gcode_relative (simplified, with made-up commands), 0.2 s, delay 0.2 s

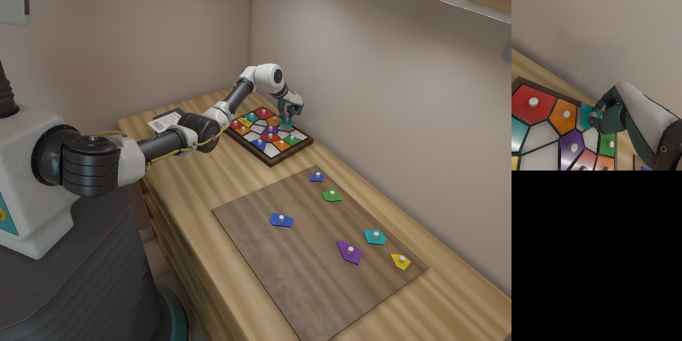R 734 -398 69, -1 0 -100, 78 -62 0, 2, tips 15 35 125, 16 59 126, 6 44 68, -10 41 61, -21 40 55. Base. Camera -301 -638 772, 70 24 -68, 36 -93 4

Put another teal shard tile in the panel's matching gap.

G91 G1 X-0.7 Y-0.4 Z0.5 A0.0 B0.0 C0.0 S0.0
